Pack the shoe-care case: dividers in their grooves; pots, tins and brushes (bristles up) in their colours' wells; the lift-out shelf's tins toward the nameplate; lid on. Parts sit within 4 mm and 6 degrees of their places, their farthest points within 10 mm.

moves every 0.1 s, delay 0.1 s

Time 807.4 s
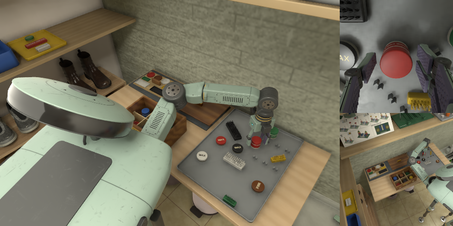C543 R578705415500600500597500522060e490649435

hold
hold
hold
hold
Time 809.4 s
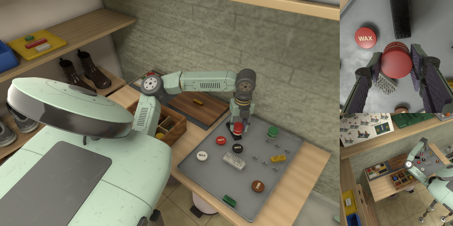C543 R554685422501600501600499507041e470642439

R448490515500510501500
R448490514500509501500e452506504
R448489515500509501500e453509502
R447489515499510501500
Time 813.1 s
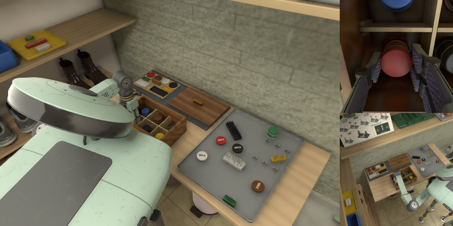C543 R434701455500600500577500436041e371651391

R500504500
hold
hold
R500501500500500500510
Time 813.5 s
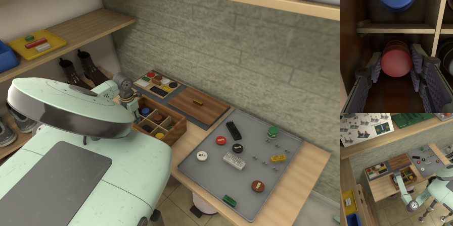C543 R434702455500600500577500436041e371652391

R500501500500500500505
hold
hold
R500497500
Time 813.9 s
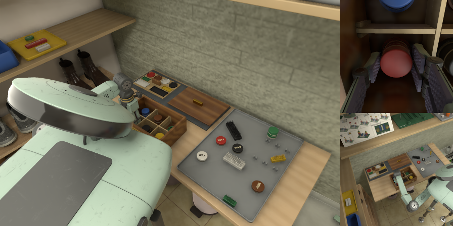C543 R434703455500600500577500436046e371652391

R500491500
R500482500
R500473500
R500464500
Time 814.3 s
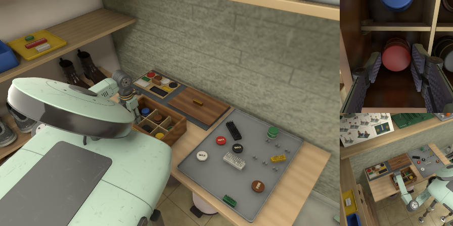C543 R434697455500600500577500436046e371651391

R500458500
R510461498499502500500
R528468495499506500500
R544479493500509501514e518488526
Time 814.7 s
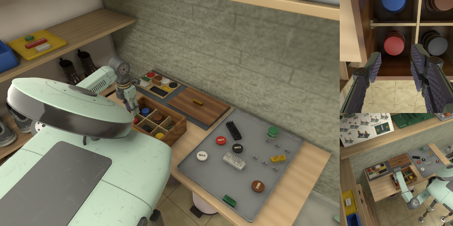C543 R436681455501600500576499435046e374643391

R552490492500510501500e520493532
R554498492500511500500e522500536
R555501491500511499500e525500536
R556503491500511499500e529496534
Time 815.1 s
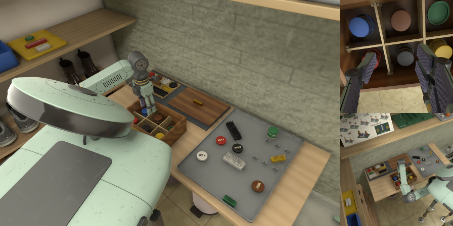C543 R458677451499600500565500424060e383639404

R555503491500511500500
R556503490500512500500
R555503491500511499500
R554503492500511499500
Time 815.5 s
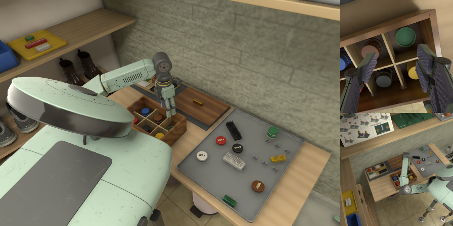C543 R482678447499600500551500414060e397636418

R555503492500511499500e545508534
R555503491500511499500e548513534
R555504491500511499500
R554503491500511499500
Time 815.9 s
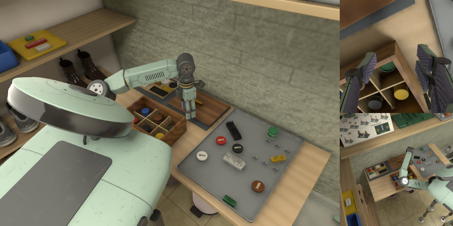C543 R506679444499600500537500407060e416638432

R556503491500512499500
R555504492501511499500
R555504491501511499500
R555503491500511499500
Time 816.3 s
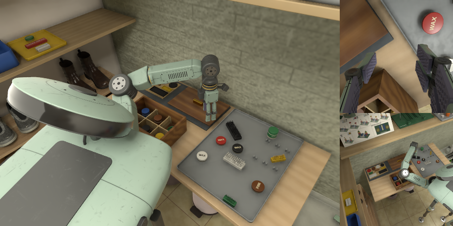C543 R529681440500600500521500402060e438637438

R555504492500511500500
R555504492501511500500
R555504492501511499500
R556504492500512498500
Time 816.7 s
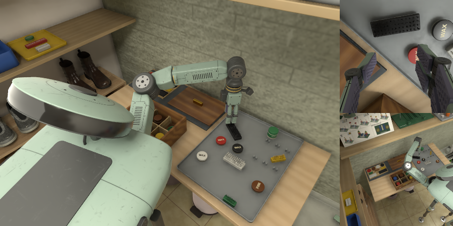C543 R553682436499600500504500400060e462638439

R555504492500511499500
R554504492501511499500
R555504492501511499500
R554504493501511499500
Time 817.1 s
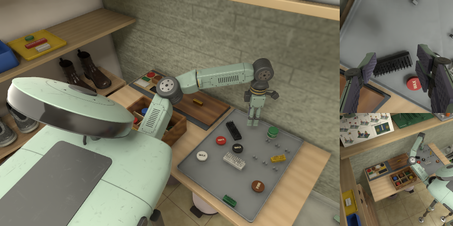C543 R577684432499600500487500401060e486641434

R554505493500511499500
R548511494500510499500
R535521496501507499500
R519523499501504499500
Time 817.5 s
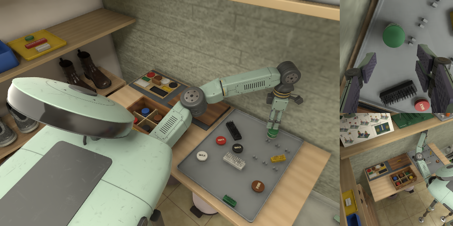C543 R598688428499600499473499404060e509646421

R507518502
R501510502
hold
hold
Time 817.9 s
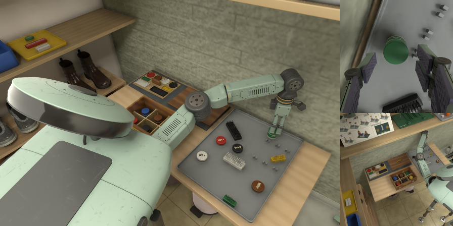C543 R601695428499600500470500405060e513651419

hold
hold
R500505500
R500511500
R500518500
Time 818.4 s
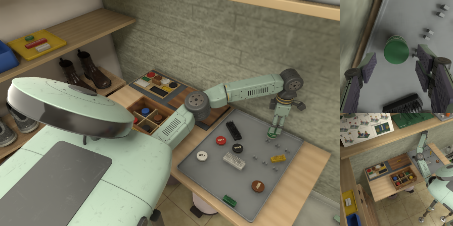C543 R601695428500600500470500404060e513651419

R500521500e496504505
R500518500e496504504
R500512501
R500507500
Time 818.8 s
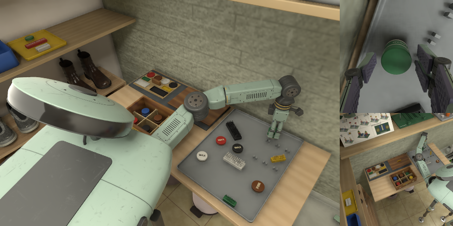C543 R601703428500600500470500404060e512653421

hold
hold
R500499500500500499472
hold
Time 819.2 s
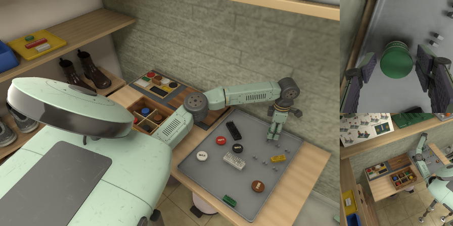C543 R601705428500600500470500404060e512654422

hold
hold
hold
hold
